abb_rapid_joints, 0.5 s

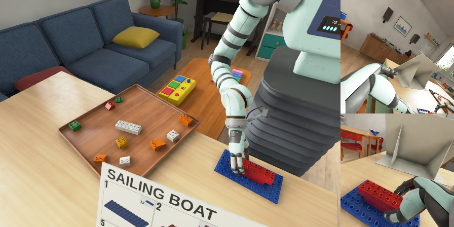R joints -1 21 -25 117 35 -66 61, 381 -102 40, 1 48 -88, 100 -2 0, 42, tips 13 12 104, 17 66 105, 4 67 105. L joints 2 80 -45 106 24 39 96, 362 279 153, 10 -98 -16, -99 -11 5, 81, tips 13 10 103, 18 -89 104, 3 -89 105. Torso joints 287. Base. Camera 754 -138 549, -61 -38 -70, -53 85 0
T_ROB_R: MoveAbsJ [-0.6,21.5,-25.1,116.6,35.0,-65.9,60.7], vmax, fine, tool0;
T_ROB_R: g_MoveTo 41.8;
T_ROB_R: Set_thumb [12.8,11.9,104.5];
T_ROB_R: Set_index [17.4,66.1,105.4];
T_ROB_R: Set_middle [3.6,66.6,105.1];
T_ROB_L: MoveAbsJ [2.1,79.6,-44.8,106.5,24.1,39.2,96.5], vmax, fine, tool0;
T_ROB_L: g_MoveTo 80.6;
T_ROB_L: Set_thumb [12.7,10.3,103.3];
T_ROB_L: Set_index [17.8,-89.0,104.3];
T_ROB_L: Set_middle [3.4,-89.5,105.3];
Set_torso [286.9];
Set_base [0.0,0.0,0.0];

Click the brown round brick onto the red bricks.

T_ROB_R: MoveAbsJ [0.9,22.4,-22.2,120.1,38.3,-71.9,64.0], vmax, fine, tool0;
T_ROB_R: g_MoveTo 42.5;
T_ROB_R: Set_thumb [13.0,11.6,104.5];
T_ROB_R: Set_index [17.3,67.1,105.4];
T_ROB_R: Set_middle [3.6,67.6,105.0];
Set_base [0.0,-0.1,0.0];
